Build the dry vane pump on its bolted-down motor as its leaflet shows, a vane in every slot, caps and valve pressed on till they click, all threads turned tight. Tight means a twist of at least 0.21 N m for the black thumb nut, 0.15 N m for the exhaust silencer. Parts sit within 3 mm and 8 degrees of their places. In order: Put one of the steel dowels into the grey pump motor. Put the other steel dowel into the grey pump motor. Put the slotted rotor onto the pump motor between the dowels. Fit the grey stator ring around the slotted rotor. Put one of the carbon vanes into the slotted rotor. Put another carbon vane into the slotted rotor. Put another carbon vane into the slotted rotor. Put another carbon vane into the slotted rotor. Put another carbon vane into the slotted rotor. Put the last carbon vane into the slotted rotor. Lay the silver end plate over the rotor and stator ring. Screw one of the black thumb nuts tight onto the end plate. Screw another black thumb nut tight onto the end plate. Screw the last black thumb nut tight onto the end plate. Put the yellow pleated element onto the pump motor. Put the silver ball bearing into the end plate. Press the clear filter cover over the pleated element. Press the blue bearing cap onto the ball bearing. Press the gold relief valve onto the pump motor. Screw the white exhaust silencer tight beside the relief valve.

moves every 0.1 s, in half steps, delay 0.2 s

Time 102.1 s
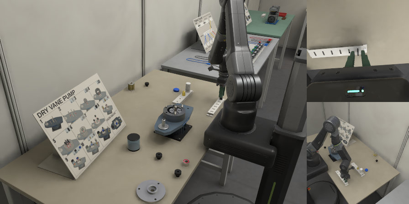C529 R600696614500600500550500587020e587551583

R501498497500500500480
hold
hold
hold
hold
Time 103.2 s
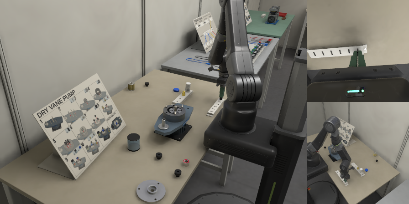C529 R600696614500600500550500587003e587551583

R448430442500492500500
R432440424500486500500
R425454416500480500500
R422462413501480502500
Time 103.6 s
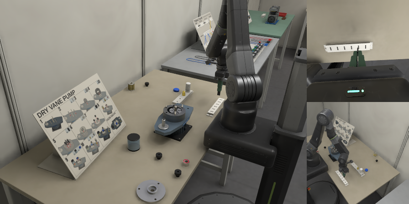C529 R590680603501600500544500590003e582538563

R419464411499482503500
R419466411498482501500
R421466411498482501500
R420464409499482503500
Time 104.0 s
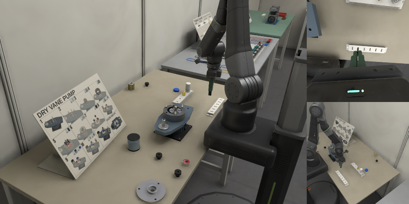C529 R573672583501600501531499595003e577530542

R418464410499482503500
R419466411498484501500
R420466413498482501500
R420470413497478503500
